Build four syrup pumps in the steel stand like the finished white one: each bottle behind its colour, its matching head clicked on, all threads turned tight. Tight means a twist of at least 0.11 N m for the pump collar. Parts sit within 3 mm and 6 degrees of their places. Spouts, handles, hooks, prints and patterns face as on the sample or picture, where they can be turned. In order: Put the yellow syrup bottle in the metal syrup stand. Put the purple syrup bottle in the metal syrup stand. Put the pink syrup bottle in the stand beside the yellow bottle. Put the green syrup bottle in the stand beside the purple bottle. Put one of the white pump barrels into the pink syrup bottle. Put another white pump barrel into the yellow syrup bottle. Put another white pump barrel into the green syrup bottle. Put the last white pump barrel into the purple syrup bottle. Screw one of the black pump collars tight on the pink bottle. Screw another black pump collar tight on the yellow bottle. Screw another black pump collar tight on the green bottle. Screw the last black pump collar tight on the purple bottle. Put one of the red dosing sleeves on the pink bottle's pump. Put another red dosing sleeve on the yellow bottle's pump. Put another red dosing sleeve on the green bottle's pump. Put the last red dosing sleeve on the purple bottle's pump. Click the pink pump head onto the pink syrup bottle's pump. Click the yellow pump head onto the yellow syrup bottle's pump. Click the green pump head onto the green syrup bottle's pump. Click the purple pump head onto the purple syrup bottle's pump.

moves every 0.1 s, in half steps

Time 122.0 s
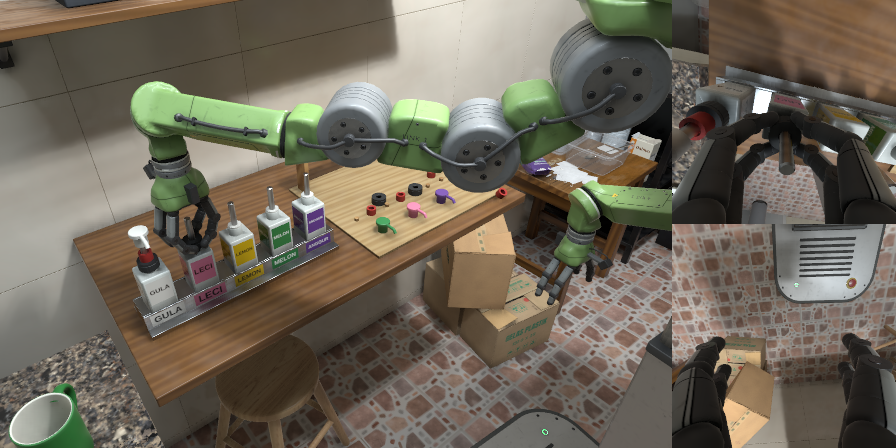C536 R643720483500600500416500446126t518426647i518574647m482574647r482426647e683622428 L435636426500600500565500576012t519514645i518486644m482489644r482512644e511574410

Li501527486m502520490r501476487
Li501527485m502520490r502476487
Li502527485m502520490r502476487
Li502527485m502520490r502476487
L504496499i502527486m502520490r502476487
Li502527486m502520490r502476487
Li502527486m502520490r502476487
Li502527485m502520490r502476487
Li502527485m502520490r502476487
Li502527485m502520490r502476487
L504496497t499491497i501515494m501510496r501487495
Lt500499500i500501500m500501500r500499500
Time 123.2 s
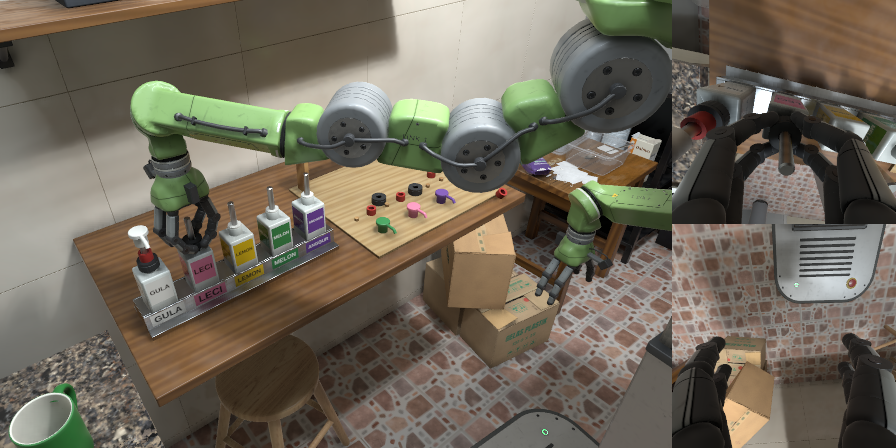C536 R643720483500600500416500446126t518426647i518574647m482574647r482426647e683622428 L435636426500600500565500576012t519514645i518486644m482489644r482512644e511574410

Lt500501500i500499500m500499500r500501500
L504496499t500501500i500499500m500499500r500501500
Lt500502499i500499499m500499499r500501499
hold
